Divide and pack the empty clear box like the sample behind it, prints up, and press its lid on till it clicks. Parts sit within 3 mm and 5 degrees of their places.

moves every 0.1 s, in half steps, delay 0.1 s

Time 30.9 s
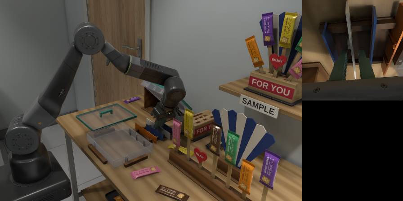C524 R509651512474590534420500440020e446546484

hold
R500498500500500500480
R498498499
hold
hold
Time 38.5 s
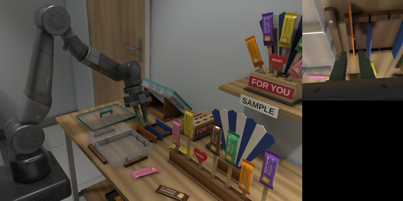C524 R494641504525591466580500560020e414531490

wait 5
R498498499
hold
hold
hold
R502514494
R506530489498498499500
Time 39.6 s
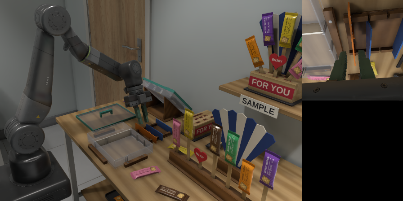C524 R494641504525591466580500560020e414531490

R507536490
R505534494
R502530494
R501524496
R500514497
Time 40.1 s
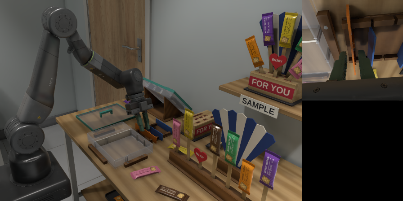C524 R495650502526590466580500560020e420534494

hold
hold
R497498500500500500480
hold
hold
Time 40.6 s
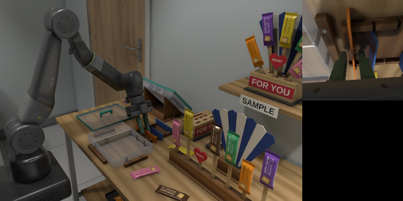C524 R495651502526590466580500560020e420534494

hold
hold
hold
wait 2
R498476499
R498452496
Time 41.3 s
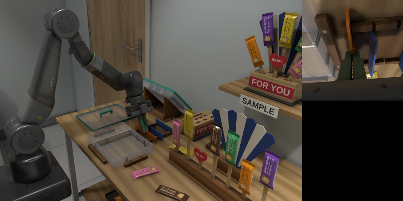C524 R495651502525590466580500560002e420534494

R490434490
R478432476
R455456448
R432486421
R421504409
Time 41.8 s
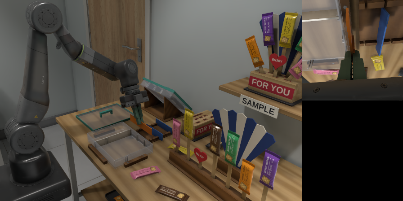C524 R488637494526591466580500560002e409528485

R421508409
R428508417
R438506430
R455504450
R472504468
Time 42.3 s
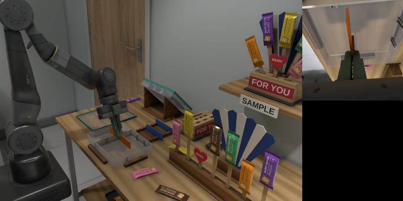C524 R469639472526591466580500560002e392524471

R487502485
hold
hold
R500500500
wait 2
R500504503503502502500
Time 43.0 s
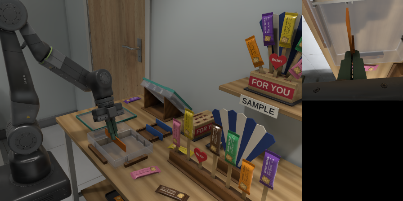C524 R467639469526591466580500560002e389524469

R499508504508502503500
R499512504
R500512500502500501500
R502510497
R504508495
